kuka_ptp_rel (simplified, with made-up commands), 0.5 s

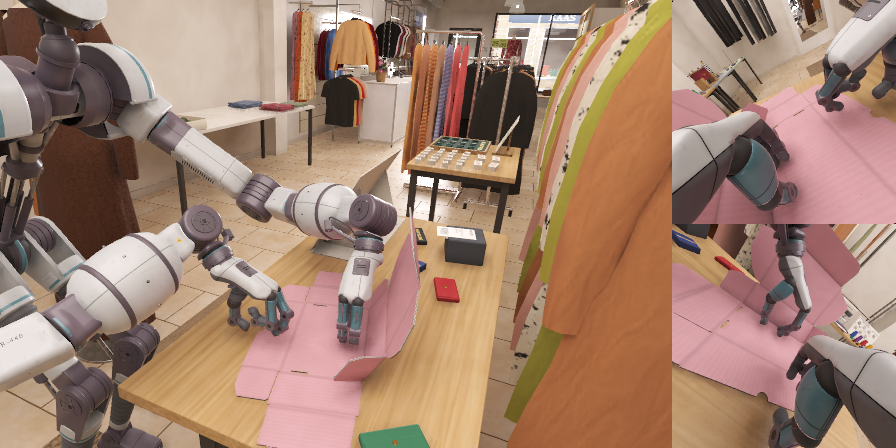R joints 63 38 -60 127 6 -98 67, 608 -98 22, 9 -13 -99, 99 -11 10, 33, tips 23 21 137, 23 95 139, 8 54 93. L joints 77 16 -43 75 70 -80 -46, 786 -31 23, -5 -1 -100, -11 99 0, 37, tips 22 -29 153, 30 -87 155, 6 -86 154. Torso joints 417. Base. Camera 918 -781 581, -20 90 -38, 97 24 4

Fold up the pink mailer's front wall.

R: PTP_REL {A1 -0.89, A2 -0.12, A3 -0.72, A4 -1.58, A5 -1.16, A6 1.84, A7 0.48}
R: GRIP(33.1)
R: SET_thumb({thumb_x 1.1, thumb_y -0.6, thumb_z 1.2})
L: PTP_REL {A1 0.01, A2 -0.09, A3 -0.03, A4 -0.28, A5 0.01, A6 0.05, A7 -0.14}
L: GRIP(39.2)
L: SET_thumb({thumb_x -1.0, thumb_y 0.4, thumb_z 0.6})
L: SET_middle({middle_x 0.1, middle_y -1.5, middle_z 1.1})
